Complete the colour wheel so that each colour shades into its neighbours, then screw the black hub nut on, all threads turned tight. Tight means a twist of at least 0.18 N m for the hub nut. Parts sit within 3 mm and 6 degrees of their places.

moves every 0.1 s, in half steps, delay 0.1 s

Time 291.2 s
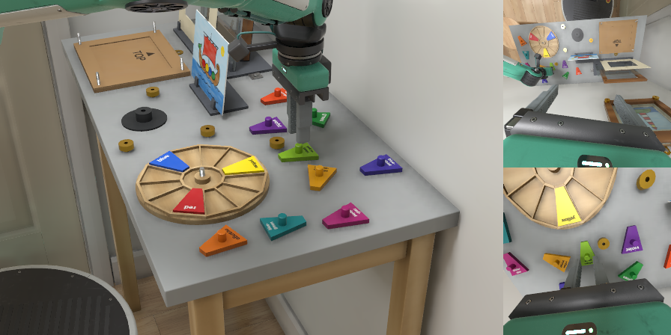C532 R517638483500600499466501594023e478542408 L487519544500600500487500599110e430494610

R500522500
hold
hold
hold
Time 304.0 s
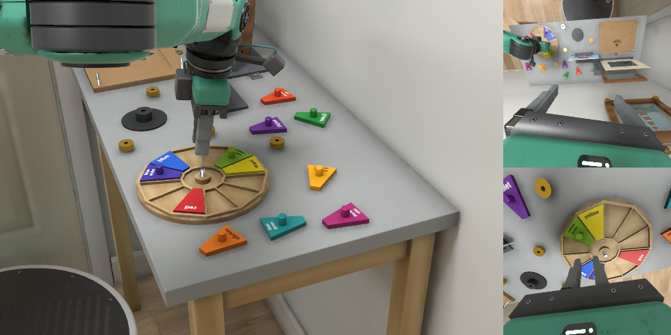C532 R484633477485599502530507405022e470544391 L487519543500600500487500599110e430494610

R580498572509426489500
R572498577507424491500
R565498584507424491500e541510586
R554498591505424491500
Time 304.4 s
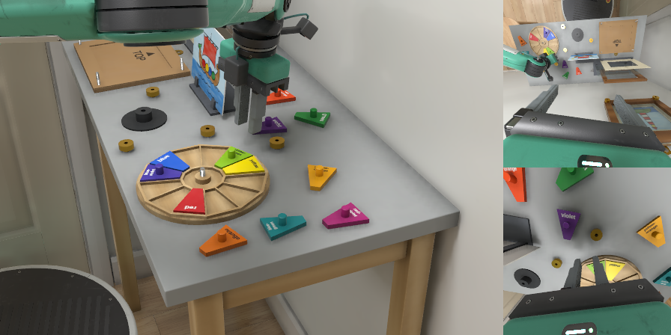C532 R500633493490600501576508435022e479547408 L487519543500600500487500599110e430494610

R544498598505426489500
R535498603505426489500
R527498608503424492500
R517500607501428492500
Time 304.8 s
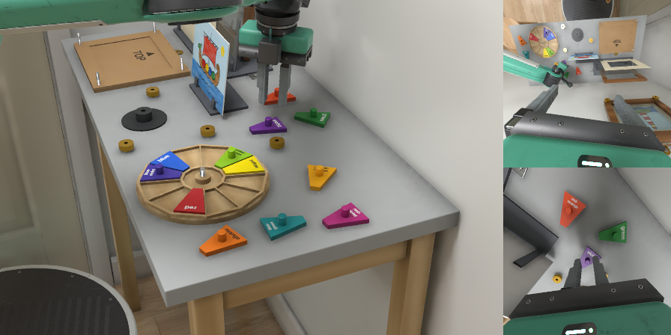C532 R508633514496600500599504484022e486550428 L487519544500600500487500599110e430494610

R510500601501436492500
R502500580501452494500e506508578
R499500552502468496500
R498500524502484498500
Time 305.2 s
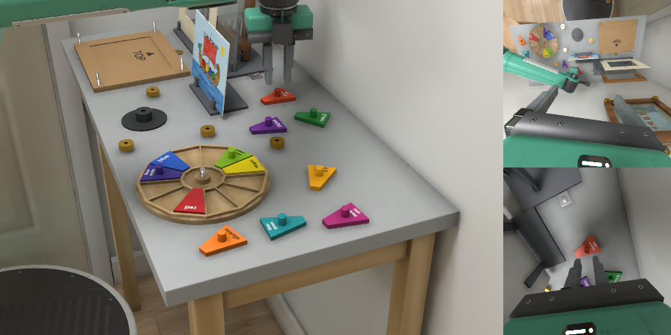C532 R510634532500600499598500521022e487552445 L487519544500600500487500599110e430494610

R499500508
hold
R498498498500500500500
hold
R498500498
R498520498
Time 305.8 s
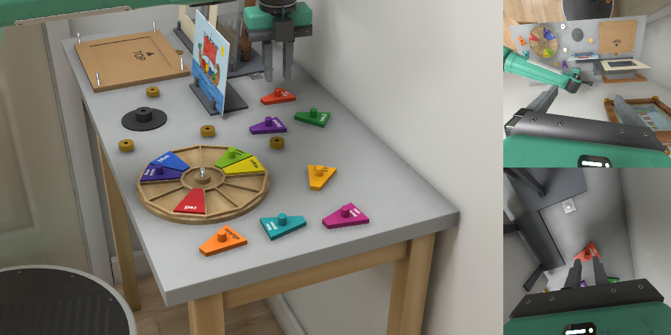C532 R510634533500600500597500523022e487552446 L487519544500600500487500599110e430494610

R498542498
R498542498
R498524500
R498508500
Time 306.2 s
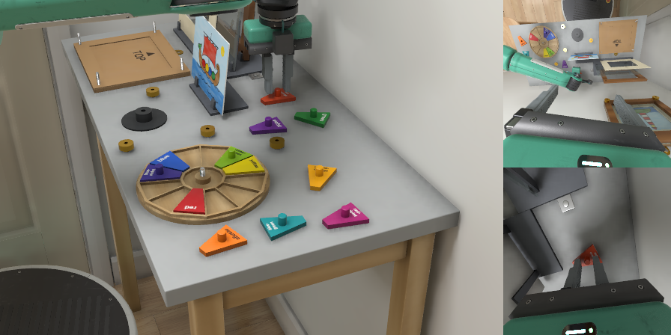C532 R510641533500600500597500523022e488557447 L487519544500600500487500599110e430494610

hold
hold
hold
R498498498500500498477
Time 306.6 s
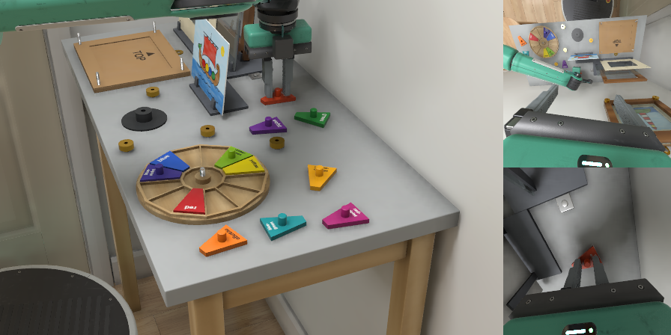C532 R510642533500600500597500523022e488557447 L487519544500600500487500599110e430494610

hold
R498498500500500500500
hold
R498496500
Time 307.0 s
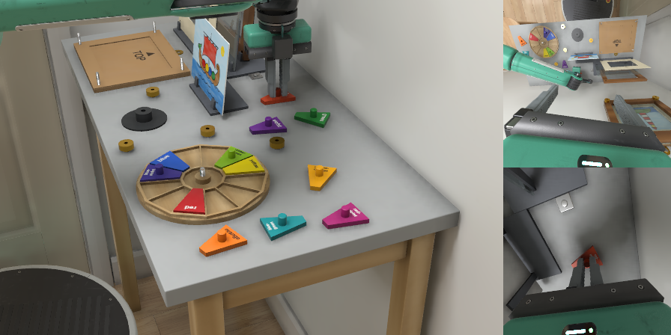C532 R510642533500600500597500523010e488557447 L487519544500600500487500599110e430494610

R498480498
R498460498
R499448486500506500500
R499446470500516500500
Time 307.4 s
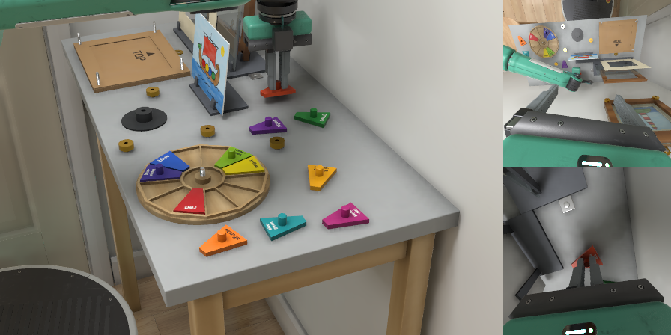C532 R510635532500600500598500522010e487553445 L487519544500600500487500599110e430494610

R500462444500530500500
R498484420500544500500
R496498398500556500500e487480409
R490500386500562500500
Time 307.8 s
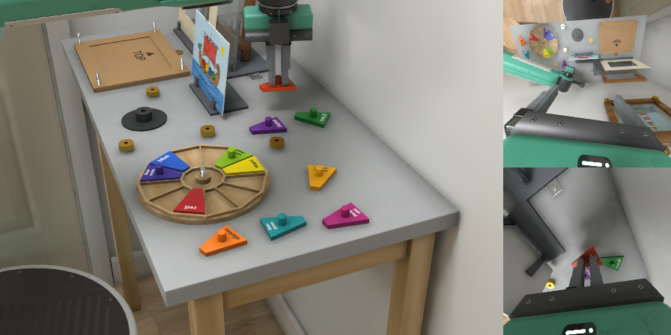C532 R510631517500600500600500492010e486548430 L487519544500600500487500599110e430494610

R486498385500566500500
R480498385500566500500
R474498386500566500500
R470498388498566500500
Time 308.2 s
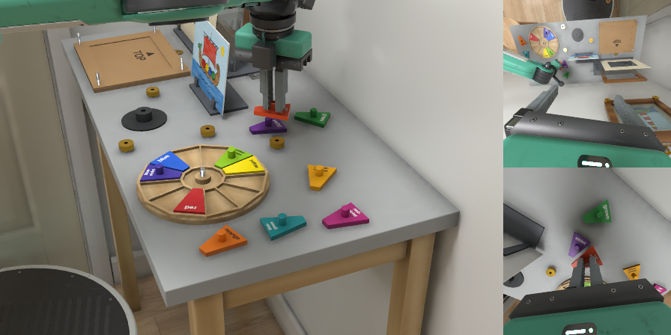C532 R506631493501600500585499447010e479545408 L487519544500600500487500599110e430494610

R465498391498566502500
R459498392500566502500e446496409
R453500392500566500500e438496408
R449500397500566500500e432502410
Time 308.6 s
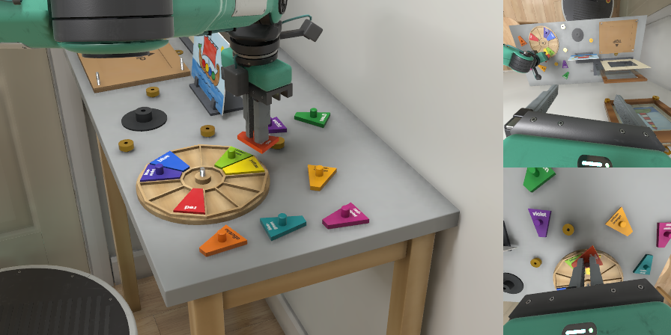C532 R498630469500600500550500414010e467544387 L487519543500600500487500599110e430494610

R448500405498562500500
R449502415498556500500
R459502436498542500500
R469504457500528502500
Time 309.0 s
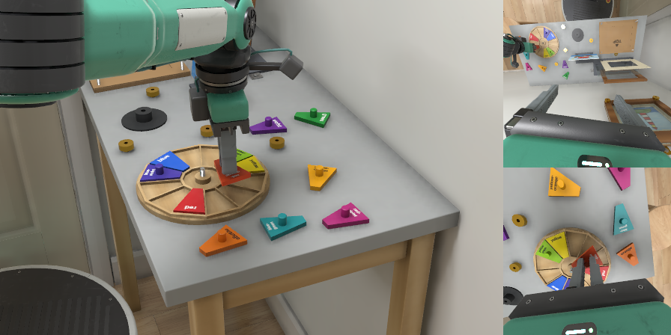C532 R489631451501600500513500401010e453547370 L487519543500600500487500599110e430494610

R484502480500514500500
hold
R498498502498500500500
hold
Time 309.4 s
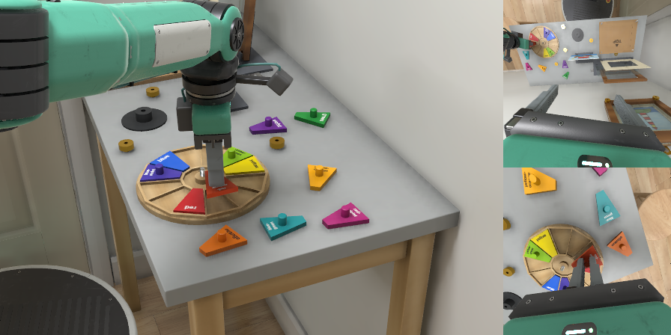C532 R487632449500600500507500400010e450548368 L487519543500600500487500599110e430494610

hold
R498514500
R498534500500500502500
R498536500
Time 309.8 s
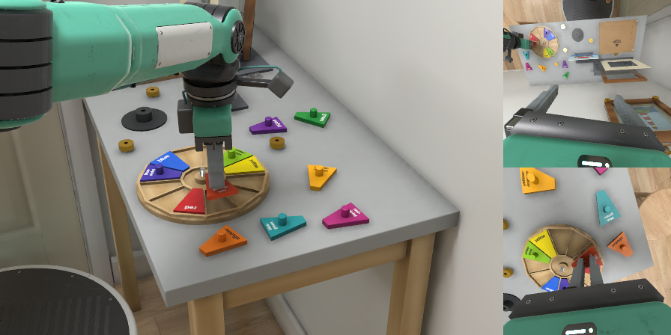C532 R487635449500600500507500400010e451549368 L487519543500600500487500599110e430494610

R500522500
R498510502
R498504502
hold
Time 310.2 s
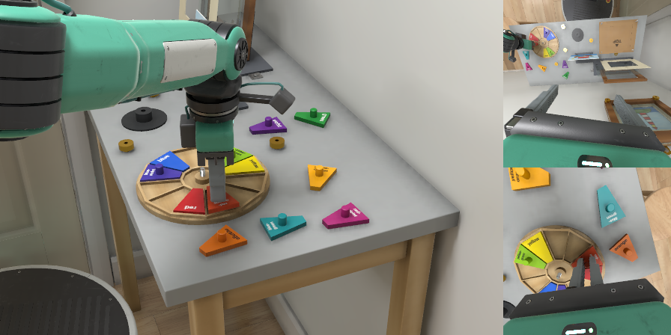C532 R487638448499600499507499400010e452550369 L487519543500600500487500599110e430494610

R498504502
Re504496504
hold
hold
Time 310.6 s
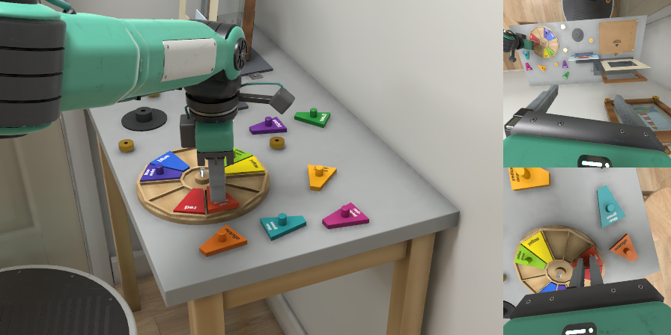C532 R487638448499600499507499400010e452549369 L487519543500600500487500599110e430494610

R498492500
R498482500
R498482500
hold
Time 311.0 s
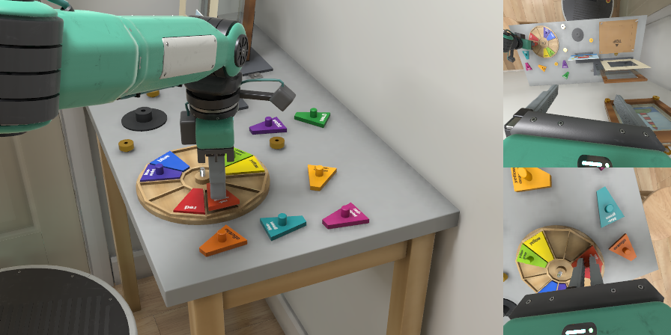C532 R487636448499600500507500400010e451549368 L487519543500600500487500599110e430494610

hold
hold
R498502502500498500500
R498506504
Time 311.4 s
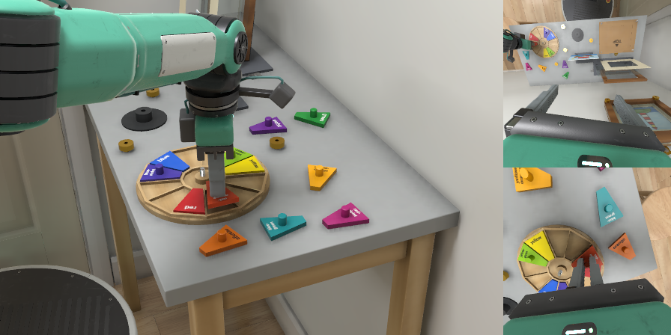C532 R487636448499600500507500400010e451549368 L487519543500600500487500599110e430494610

R496510502
R498510502
R498508500
R498504500
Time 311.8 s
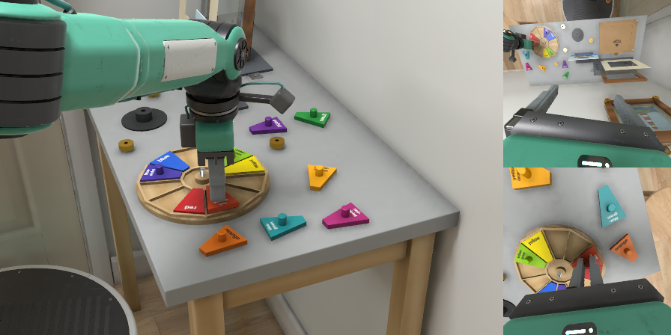C532 R487638449499600500507500400010e452550369 L487519543500600500487500599110e430494610

hold
hold
R498498500
hold
hold
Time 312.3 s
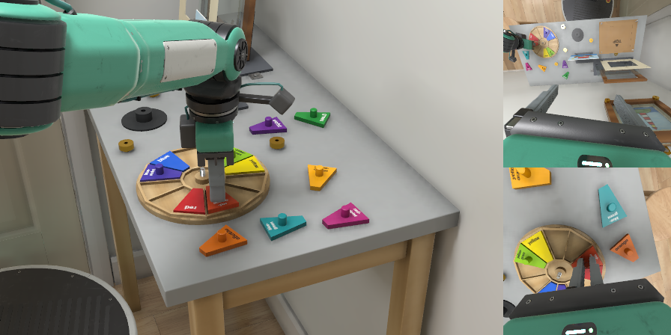C532 R487638449499600500507500400010e452550369 L487519543500600500487500599110e430494610

hold
R498498500500500500512
hold
hold
R498492502
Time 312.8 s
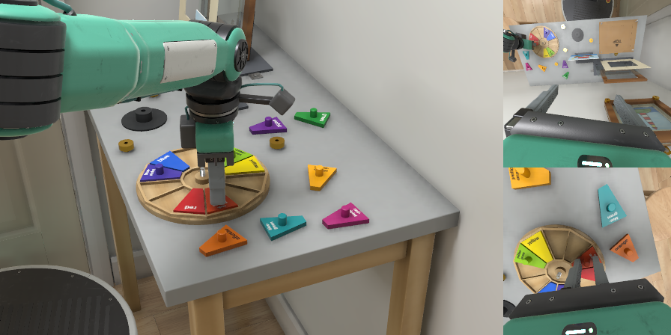C532 R487638448499600500507500400022e452550369 L487519543500600500487500599110e430494610

R498482502
R509474507
R524474514500498500500
R549482525
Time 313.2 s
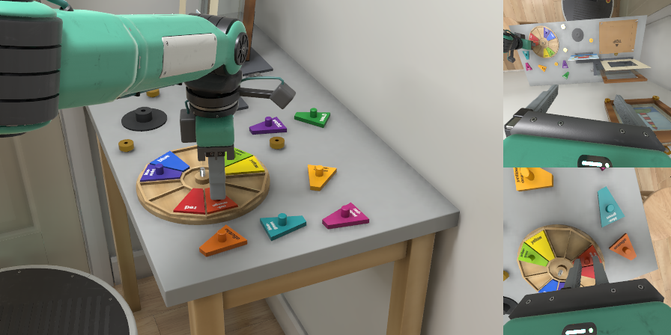C532 R489634450499600500508500400022e453548370 L487519543500600500487500599110e430494610

R572490537500496500500
R591496547500496498500e563488568
R602496550500496498500
R600496550500496498500
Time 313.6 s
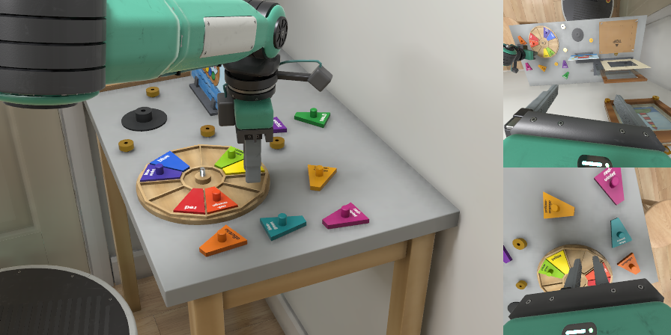C532 R505634457499600500510500401022e464546382 L487519543500600500487500599110e430494610

R591498545500496498500
R570498535500496496500
R546498521
R521498510
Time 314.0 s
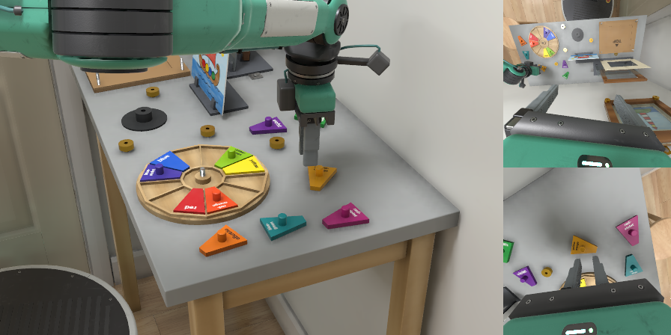C532 R523634466500600499513499401022e472548393 L487519543500600500487500599110e430494610

R506498503
hold
R498498500
R498500500
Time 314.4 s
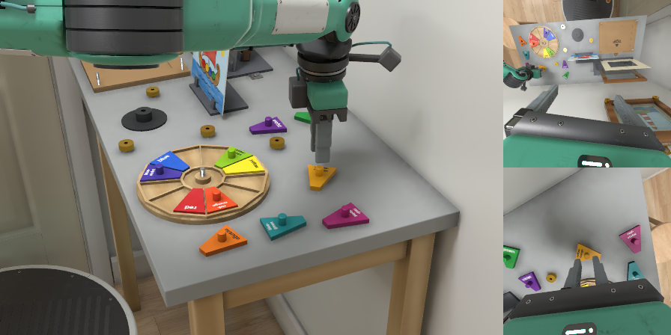C532 R524634466500600499513499401022e473548394 L487519543500600500487500599110e430494610

R498518502
R500540502
R500540500
R500524500e507510509
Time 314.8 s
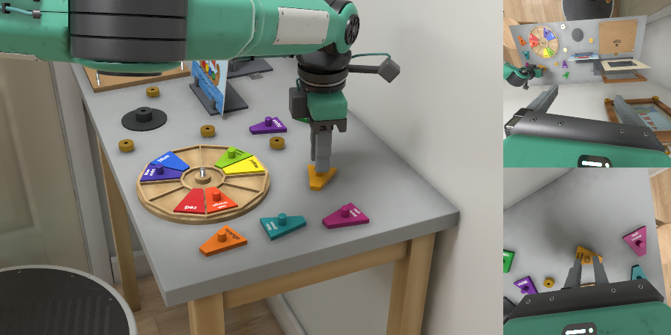C532 R524640466500600499513499401022e474551395 L487519543500600500487500599110e430494610

Re505502508
hold
hold
hold
R498498500502500500477
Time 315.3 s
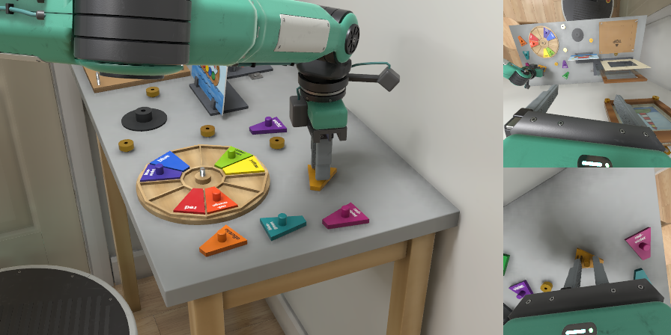C532 R524641466500600499513499401022e474551395 L487519543500600500487500599110e430494610

hold
R498498500500500500500
hold
hold
R496482502
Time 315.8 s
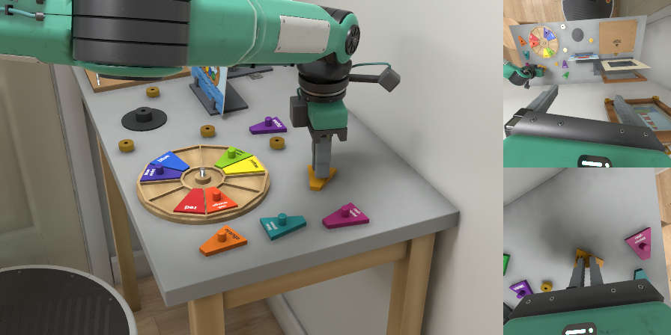C532 R524641466500600500513500401010e474551395 L487519543500600500487500599110e430494610

R496462500
R492450499500508500500
R484450498500522500500
R469464495500542500500
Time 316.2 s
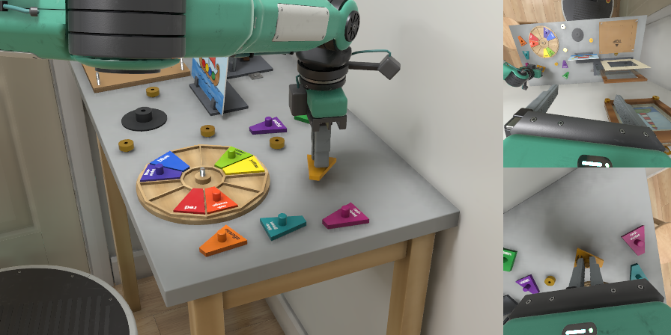C532 R523634466500600500509500400011e472547393 L487519543500600500487500599110e430494610

R457484494500562500500e486480485
R447496491500580502500
R439498490500590502500
R435500491500594500500
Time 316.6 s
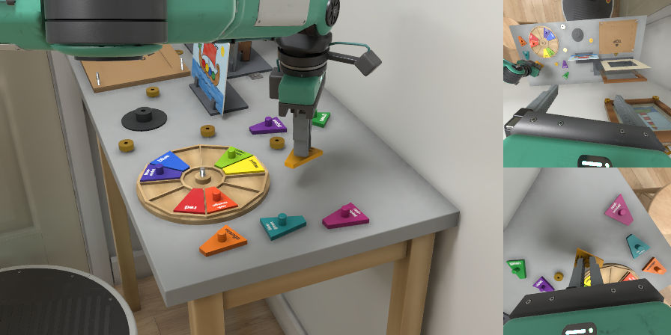C532 R514631465500600500461500408011e468544388 L487519543500600500487500599110e430494610

R436500488500596500500
R441500490500590502500e482490480
R447502491500582502500
R459502494498562500500
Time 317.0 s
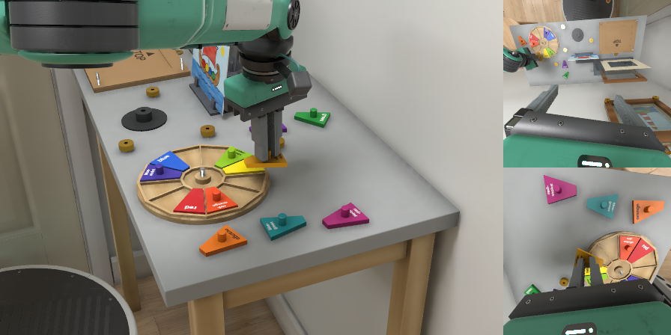C532 R502631462500600500413501451011e463542383 L487519543500600500487500599110e430494610

R472504497498542500500
R484502500500522502500
hold
R498498500500502500500
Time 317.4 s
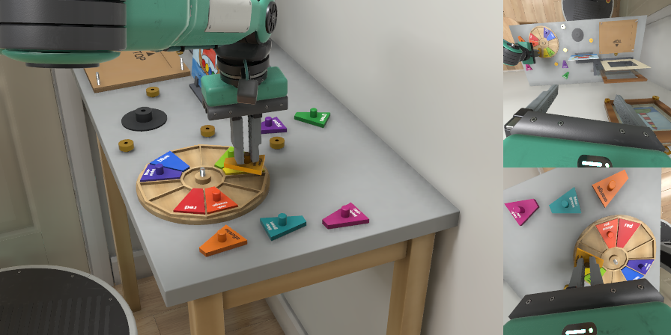C532 R497632462500600500403500476011e462542381 L487519543500600500487500599110e430494610

hold
hold
R498518500
R500536498
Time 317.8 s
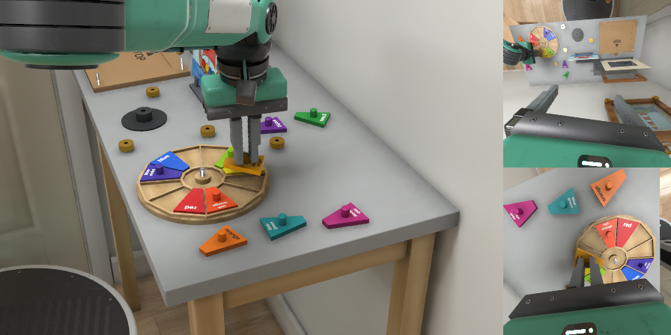C532 R497633461500600500403500476011e463543381 L487519543500600500487500599110e430494610

R500536498500498500500
R498520500
R496508502
R498504502
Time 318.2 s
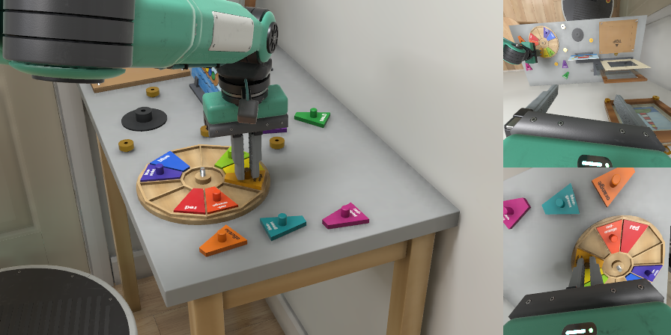C532 R497639461500600500403500475011e464546382 L487519543500600500487500599110e430494610

hold
hold
hold
R498498500500500498512
hold
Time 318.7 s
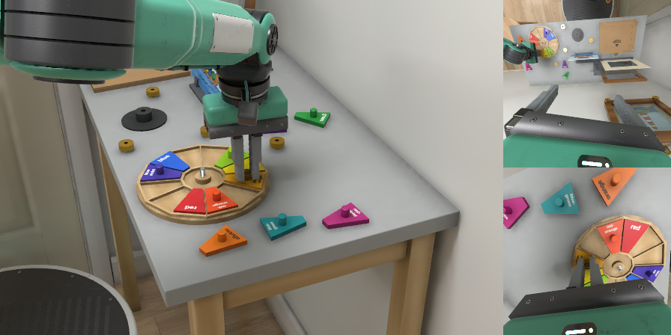C532 R497639461500600500403500475023e464546382 L487519543500600500487500599110e430494610

hold
hold
R498492500
R498482500
R504474498
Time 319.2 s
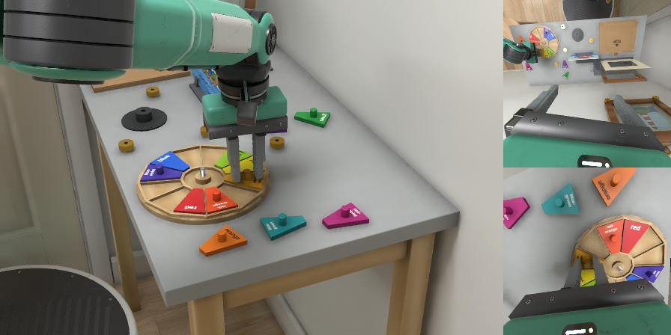C532 R497637461501600500403501475023e463545382 L487519543500600500487500599110e430494610

R515472490
R536478478e496490498
R559488464
R579494452500502500500
